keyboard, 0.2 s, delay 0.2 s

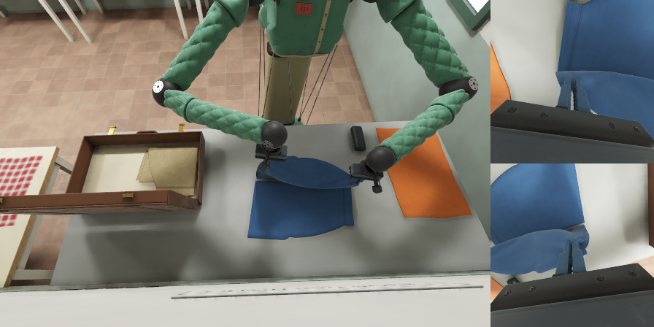R 79 831 401, 0 100 0, -99 0 16, 4. L 455 925 359, 0 100 0, -99 0 16, 7. Base. Camera 1894, -2 90 43, 100 2 0

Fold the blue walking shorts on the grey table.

R> a4 f7 s21 i3 x4 L> a2 f4 s13 i2 x1
